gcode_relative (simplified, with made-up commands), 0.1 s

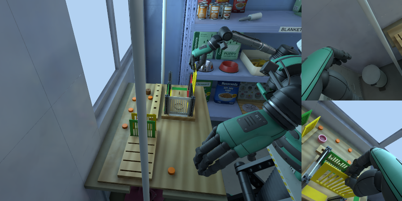R 350 -464 306, 7 -1 -100, 100 0 7, 0, tips 15 39 123, 24 51 125, 6 51 125, -10 43 56, -22 42 51. L 349 199 418, 0 0 -100, -98 -18 0, 96, tips 15 12 123, 21 -106 124, 4 -106 125, -13 -107 122, -28 -104 102. Base. Camera 473 465 754, 11 -80 -59, -99 -12 -1

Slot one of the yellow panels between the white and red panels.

T1 G91 G1 X0.1 Y1.1 Z-2.4 A-0.3 B-0.2 C-0.3 S0.0
